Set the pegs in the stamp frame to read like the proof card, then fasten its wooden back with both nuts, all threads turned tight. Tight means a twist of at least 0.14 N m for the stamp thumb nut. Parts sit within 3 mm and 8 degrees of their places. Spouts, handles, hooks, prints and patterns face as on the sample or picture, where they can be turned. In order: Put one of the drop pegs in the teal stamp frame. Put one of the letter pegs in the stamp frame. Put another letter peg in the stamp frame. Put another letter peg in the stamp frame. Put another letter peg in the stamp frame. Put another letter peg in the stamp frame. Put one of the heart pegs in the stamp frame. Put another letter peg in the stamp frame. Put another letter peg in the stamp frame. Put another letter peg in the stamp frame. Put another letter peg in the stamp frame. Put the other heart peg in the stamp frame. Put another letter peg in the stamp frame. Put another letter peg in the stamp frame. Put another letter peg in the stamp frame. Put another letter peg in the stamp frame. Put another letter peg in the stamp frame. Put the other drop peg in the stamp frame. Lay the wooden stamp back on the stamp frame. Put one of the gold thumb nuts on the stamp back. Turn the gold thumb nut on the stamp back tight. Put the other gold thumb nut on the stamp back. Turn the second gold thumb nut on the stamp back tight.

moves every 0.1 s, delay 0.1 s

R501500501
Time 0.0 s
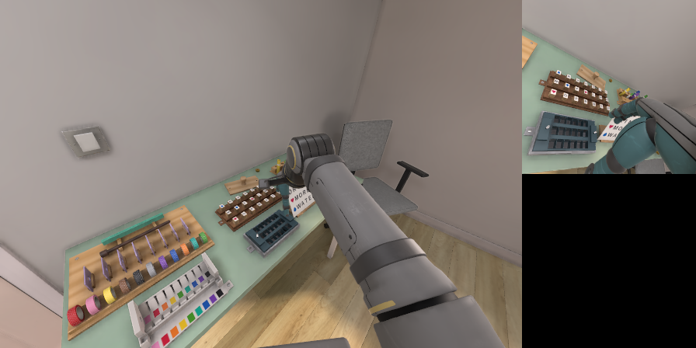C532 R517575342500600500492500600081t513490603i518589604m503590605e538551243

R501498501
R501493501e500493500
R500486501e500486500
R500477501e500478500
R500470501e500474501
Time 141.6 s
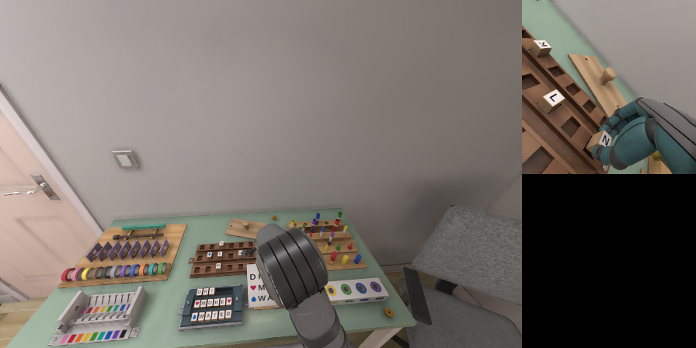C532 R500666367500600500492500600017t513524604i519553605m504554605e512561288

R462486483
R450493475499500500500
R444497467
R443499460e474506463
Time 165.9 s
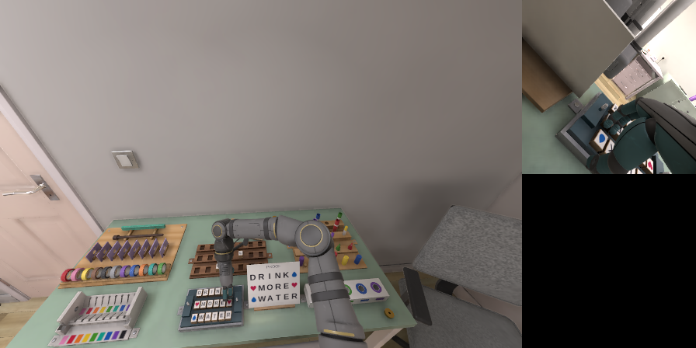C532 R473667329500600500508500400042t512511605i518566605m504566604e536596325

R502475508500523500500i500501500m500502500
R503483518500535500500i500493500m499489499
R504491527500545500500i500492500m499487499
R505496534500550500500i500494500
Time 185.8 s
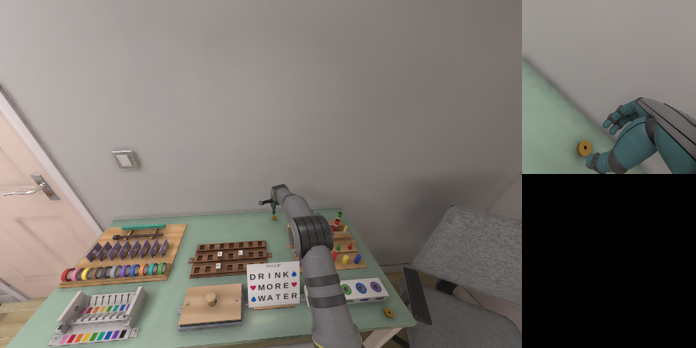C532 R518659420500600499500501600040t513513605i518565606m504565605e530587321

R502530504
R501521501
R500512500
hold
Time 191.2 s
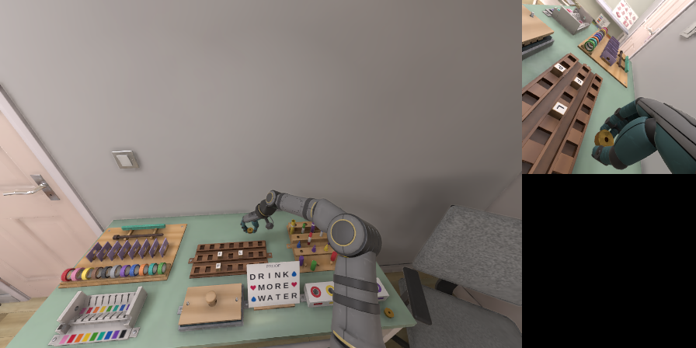C532 R487654379501600501401501515019t512524604i518555606m503556605e552580315

R456500440499446501500
R456500440499446500500t503517495i499488496
R456500441499446500500
R456499441499446500500
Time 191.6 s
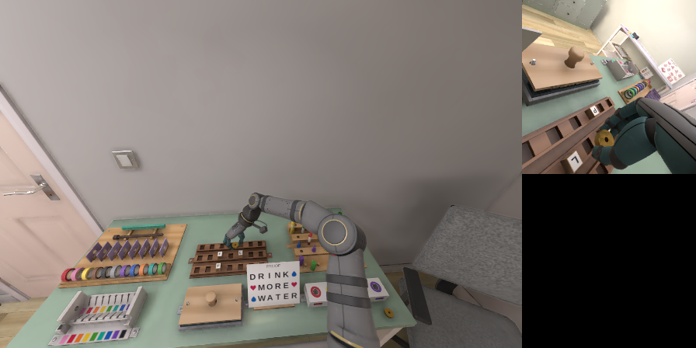C532 R473654360500600500409500458019t512524604i518555606m503556605e547584319

R457499441499446500500
R457499441500446500500
R457500441500447500500
R457500442500447500500
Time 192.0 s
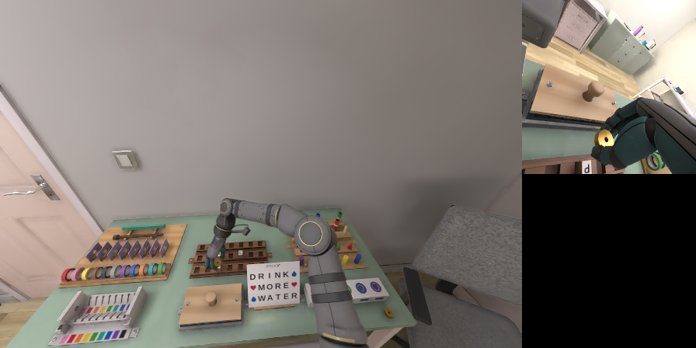C532 R459654342500600500448500414019t513524604i518555606m503556605e532589322

R459499444500447500500
R463499448500449500500
R471499459500457500500
R480499471500468500500
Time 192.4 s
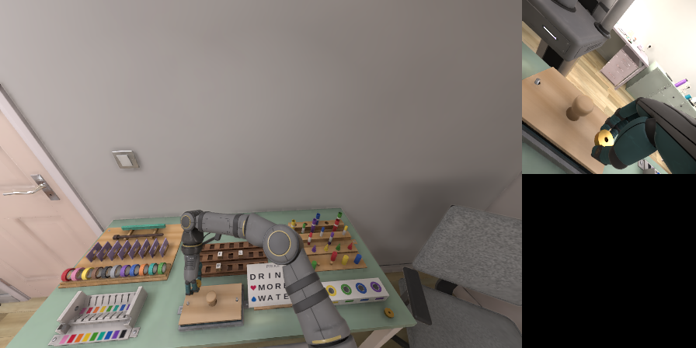C532 R446654324500600500504500400019t513524604i518555606m503556605e513594319

R489499484499481500500
hold
hold
hold
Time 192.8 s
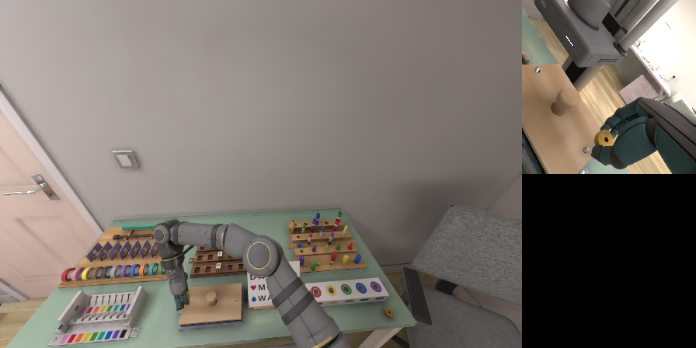C532 R441654316500600499533499405019t513524604i518555606m503556605e502597315

hold
R501502502501500501500
R501506503
R501512503
R501517502500500500500
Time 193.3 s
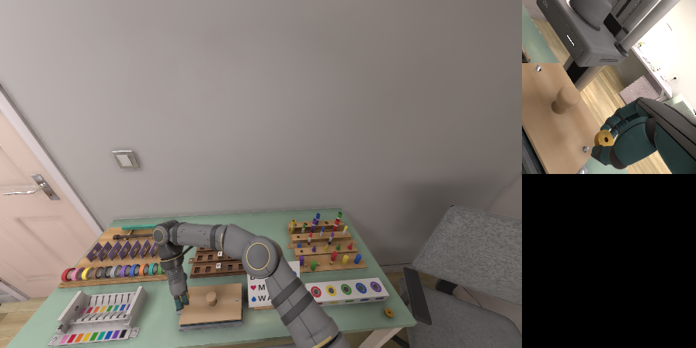C532 R440654317500600500533500406019t513524604i518555606m503556605e502598315

R500517501
R501514500
R501508500
hold
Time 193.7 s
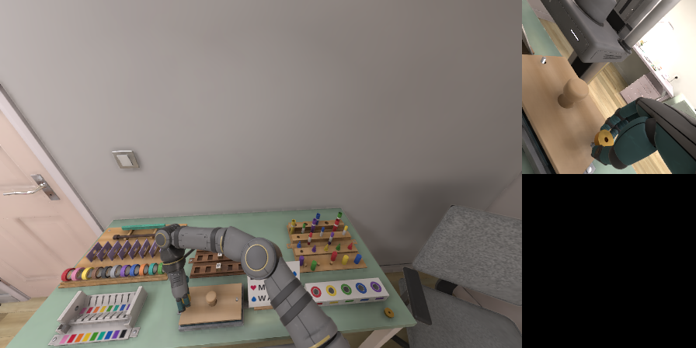C532 R440660317500600500533500406019t513524604i518555606m503556605e502600315

hold
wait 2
R500500500
hold
R500501500
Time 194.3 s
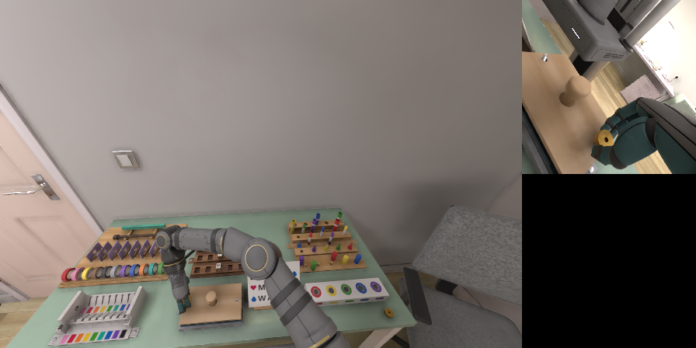C532 R440661317500600500533500406019t513524604i518555606m503556605e502600315

R501502500
R501503500
R501503500
R501503500
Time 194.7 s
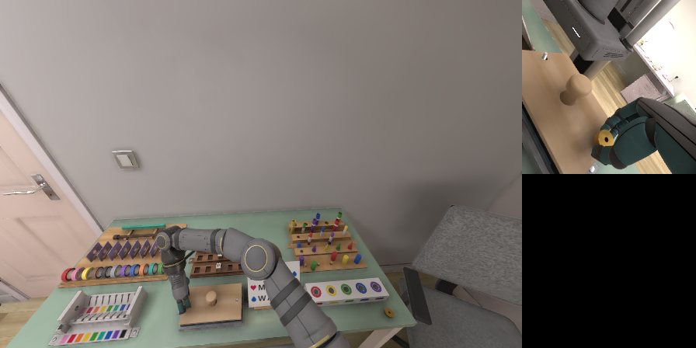C532 R440662317500600500533500406019t513524604i518555606m503556605e501601315

R501504500
R501504500
hold
hold
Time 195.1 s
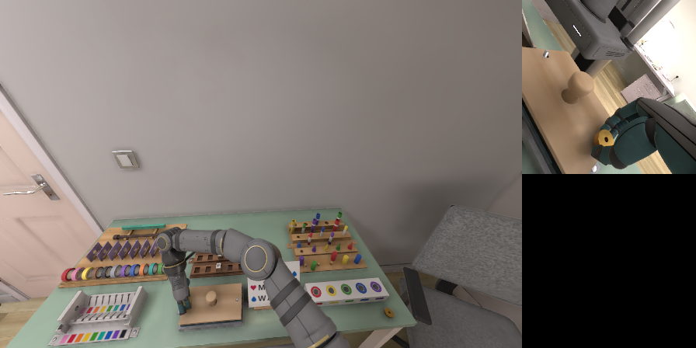C532 R440663317500600500533500406019t513524604i518555606m503556605e501601315

R501500500
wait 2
Rt502516496
Re496492495
Re492485490
Re488481486
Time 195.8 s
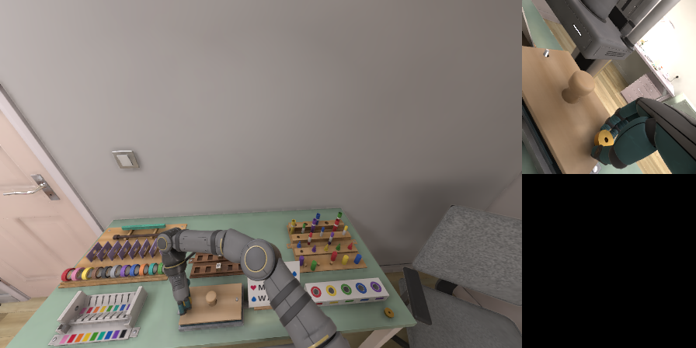C532 R440663317500600500533500406019t513523605i518555605m503556605e500600314

Re487480483
Re486483483
Re486485482
Re486487481
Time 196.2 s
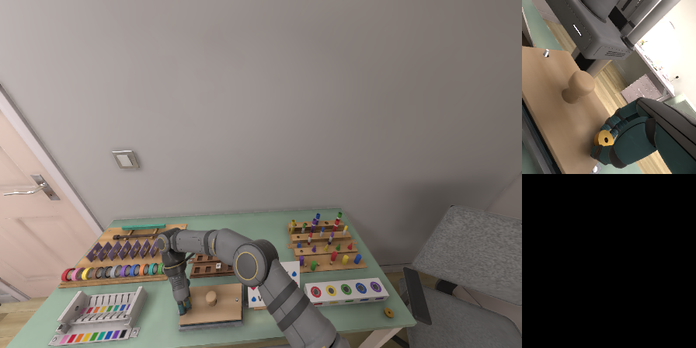C532 R440663317500600500533500406019t513523605i518555605m503556605e497594309

Re485489480
R501500501500501500500e485491479
R501500501500518500500e497484487
R501499501500540500500
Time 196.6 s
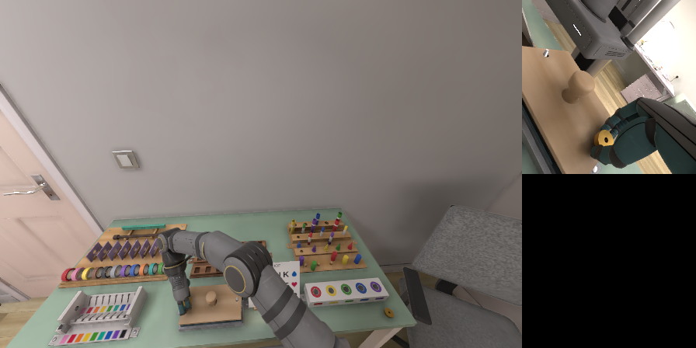C532 R440663317500600500533500406019t513523605i518555605m503556605e493591304

R502499500500559500500
R502499500500569500500
R502500499500573500500e535453488
R501500499500574500500
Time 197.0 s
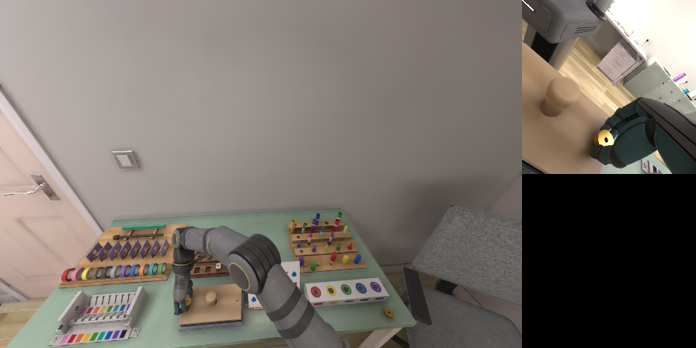C532 R440664317500600500473500404019t513523605i518555605m503556605e502578302

R501500499500574500500
R501499499500574500500
R501499499500573501500
R501500499500573501500
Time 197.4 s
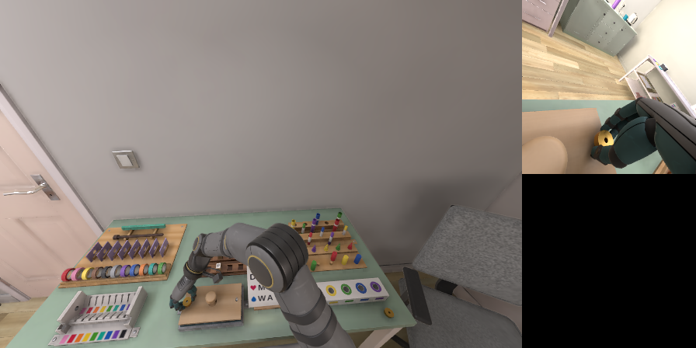C532 R440663316500600500417500444019t513523605i518555605m503555605e509568296

R501500499500569501500
R501500499500564500500
R501500499499561499500e507494493
R501500500499563499500
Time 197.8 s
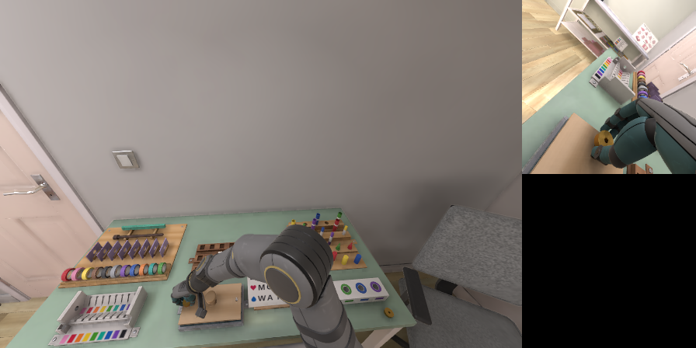C532 R440663316499600500402499518019t513523605i518555605m503556605e514560289

R500500500500567500500
R499499500500571500500
R498499500501573500500
R499500500500573500500
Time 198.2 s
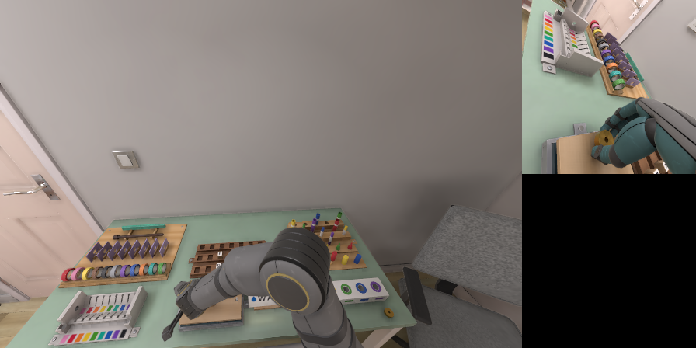C532 R440663316499600500445500584019t513523605i518555605m503556605e510562287

R499500500500573500500
R499500500500573500500
R499500501500573500500
R499500501500573499500
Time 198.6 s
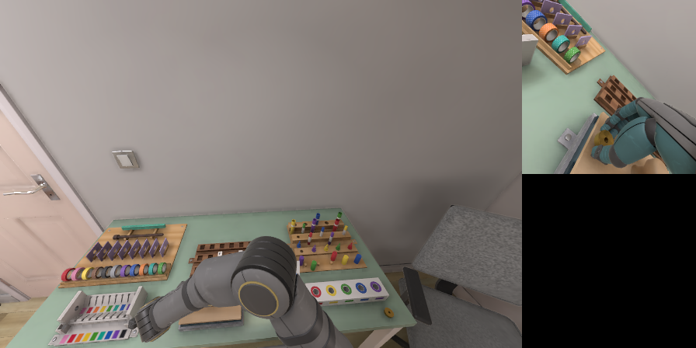C532 R439663317499600500522500597019t513523605i518555605m503556605e498571289

R500500501500573499500
R500500501500573500500
R500500501500567500500
R500500501500547500500
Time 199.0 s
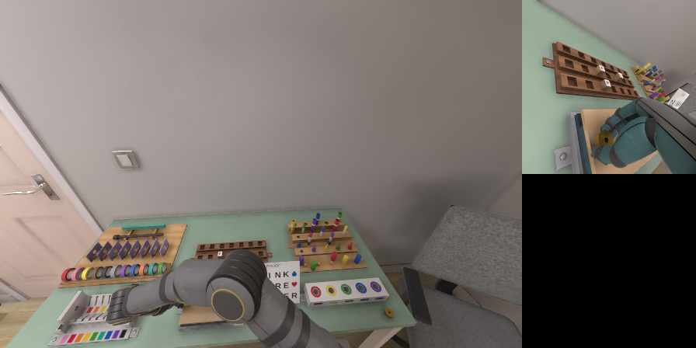C532 R439663317500600500580500560019t513524605i518555605m503556605e490581291

hold
hold
hold
hold
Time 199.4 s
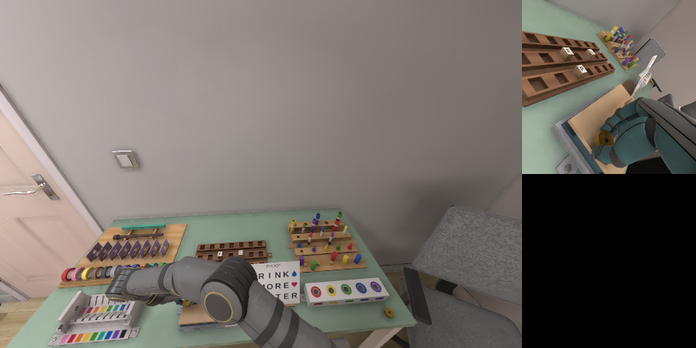C532 R439663317500600500597500523019t513524605i518555605m503556605e486589293

Rt502514496i499490497m501496499
Rt501506499i499495499m500498500
R501500500500498500500t500499500i500501500m499500500
R501500500500495500500m500501500
R501500500500486500500t500498500i500501500m500502500
R500500500500474500500t500498500i500502500m500502500
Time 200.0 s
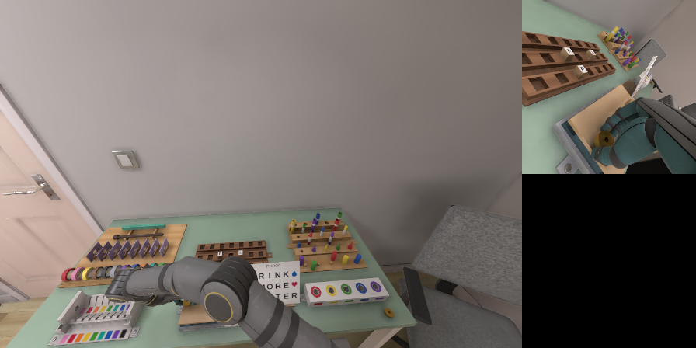C532 R439663317500600500596500528023t512522605i518557606m503558605e487588293

R500500500500457500500t500496500i500504500m500504500
R500499499500443500500t500494500i500506500m500506500
R501499499500433500500i500504500m501504500e527457489
R501498498500428500500m501501500
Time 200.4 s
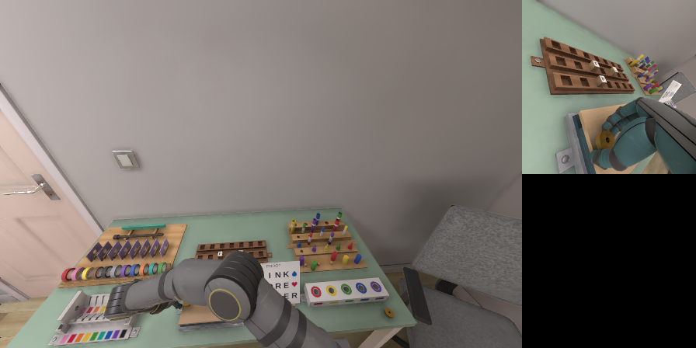C532 R439664317500600500569500573033t512517605i518563606m503563605e492579291

R502499498500426500500t500499500
R502499498500426500500t500500499m500499500
R503500498500426500500
R503500497500426500500i500499500
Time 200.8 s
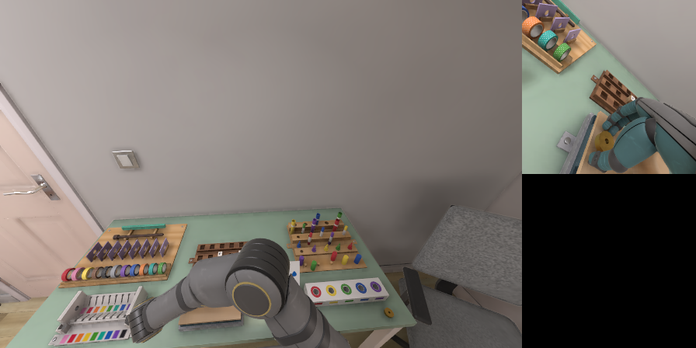C532 R439663317499600500505500600034t512516605i518563606m504562605e500569289

R503500497500426500500
R503500497500426499500
R504500498500426499500
R503500500500426500500
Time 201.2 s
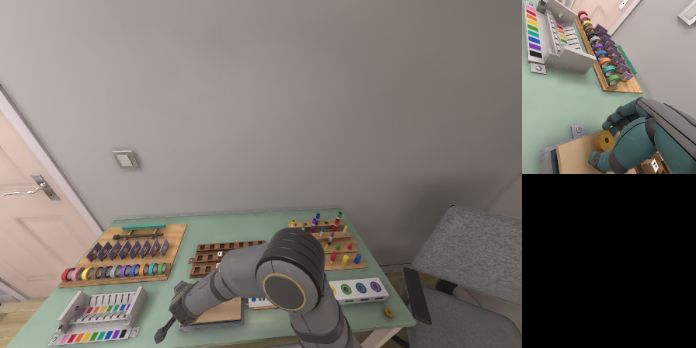C532 R439664316500600501431499573034t512516604i518562606m504562605e512561288

R503499501499427501500
R503499502499427500500
R504499502499426500500
R504500503499426499500e483525528
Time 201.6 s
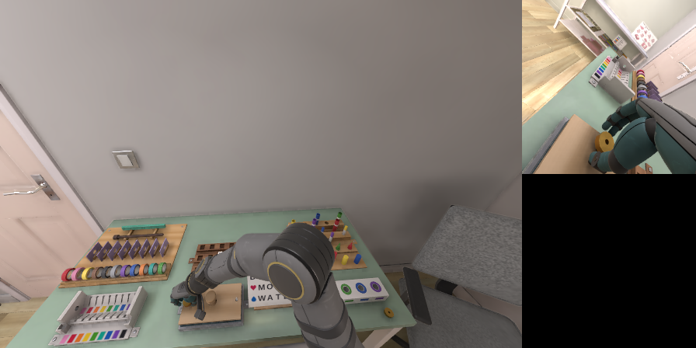C532 R439663316499600501400499491034t512516604i518562606m504562605e514562292

R504500503499426499500e478531530
R503501503500427499500e473537528
R503500503500427500500
R503500503500427500500
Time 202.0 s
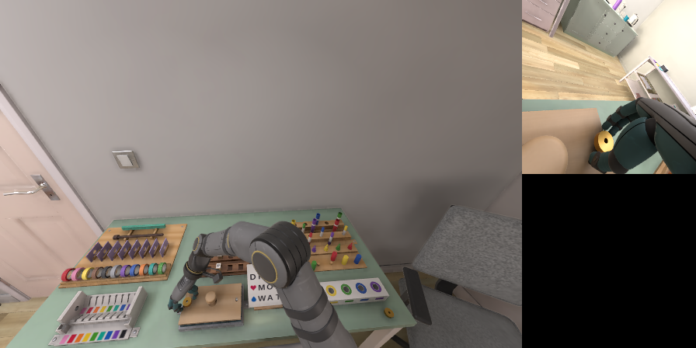C532 R440664316499600501430500428034t512516604i518562606m504562605e509569299

R502500502500426499500
R501500502500429499500
R500499500500441499500
R499497499500457499500
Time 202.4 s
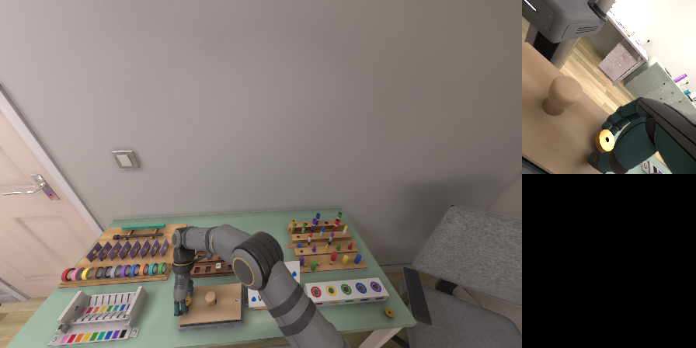C532 R440664317499600500511500401034t512516604i518562606m504562605e496587305

R500497498500475500500
hold
R501499499500496500500
hold
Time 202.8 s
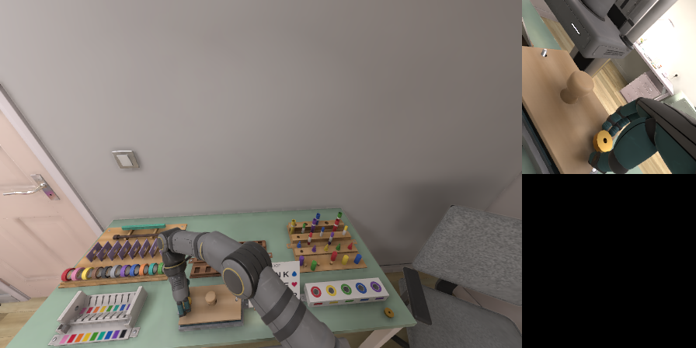C532 R440663317499600500532500405034t512516604i518562606m504562605e493591304

hold
hold
R500499500500501500500t500504500i500494500m500495500
R499499500500502500500
R499499500500505500500t500504500i500493499m500495500
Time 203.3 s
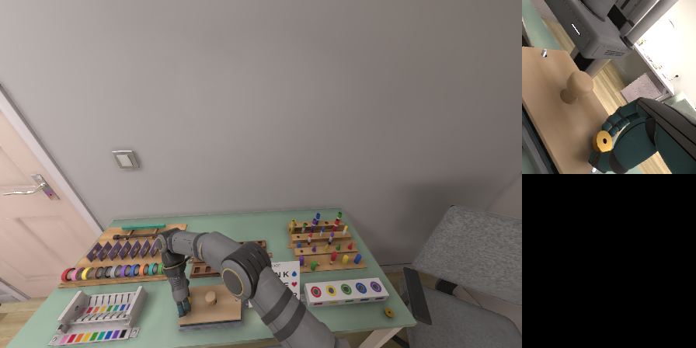C532 R440663316500600500532500405029t512517604i518559606m504560605e493591304

R500499500500508500500t500504500i500493499m500495500
R501499500500515500500i500498500m500495500e506490500
R501499500500523500500t500499500i499500500m500495500
R500499500500540500500m500495500
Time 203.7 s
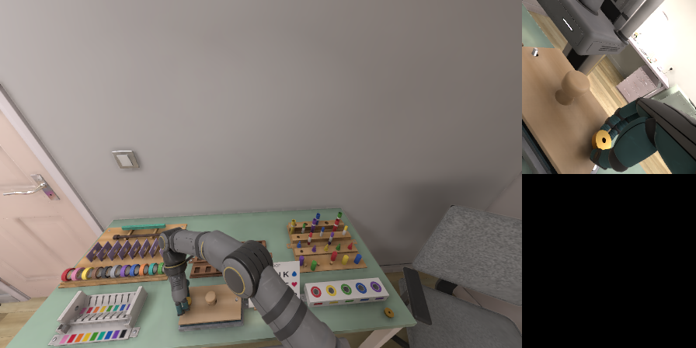C532 R440663316500600500519500402023t512519604i518556606m504554605e495589304

R500499500500557501500t501504499i500496499m500500499
R500499500500569501500t501511498i500493498m500499499
R501499501499575501500t501516496i500490497m500498498e536453486
R501499501499576500500t501514497i500491498m500497499
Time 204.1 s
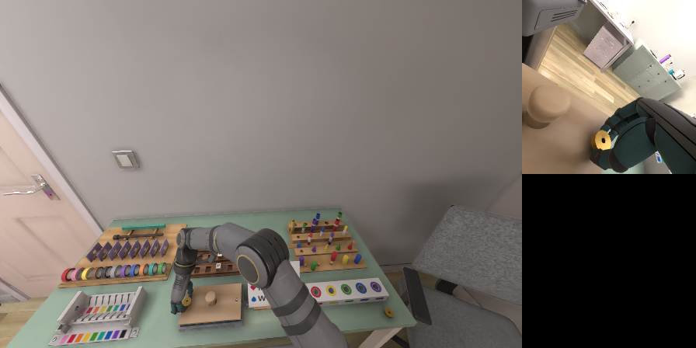C532 R439663316500600500455500411021t512520604i518554605m504553605e504576303

R501499501499576500500t502515497m500497499
R501499501500576500500t503516496i499491497m500497499
R501499501500576500500
R501499501500577500500
